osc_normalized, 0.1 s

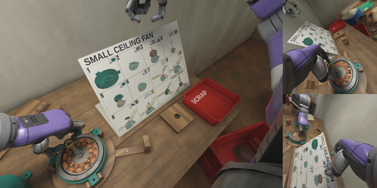R 463 -332 322, 0 0 -100, 61 79 0, 16, tips 17 25 106, 17 69 108, 6 44 74, -10 40 66. L 376 6 138, 0 0 -100, -13 99 0, 9, tips 18 -30 106, 18 -64 108, 6 -44 64, -10 -42 58. Base. Head -40 49. Camera 152 -50 488, 50 -42 -76, -65 -76 0

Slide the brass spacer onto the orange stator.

[0.000, 0.000, 0.000, 0.000, 0.000, 0.000, 0.67, 0.000, 0.000, 0.000, 0.000, 0.000, 0.000, 0.000, 0.000, 0.000, 0.000, 0.000, 0.000, 0.002, 0.002, -0.052, 0.000, 0.000, 0.000, 1.00, 0.000, 0.000, 0.000, 0.000, 0.000, 0.000, 0.000, 0.000, 0.000, 0.000, 0.000, 0.000, 0.000, 0.000, 0.000, 0.000, 0.000]
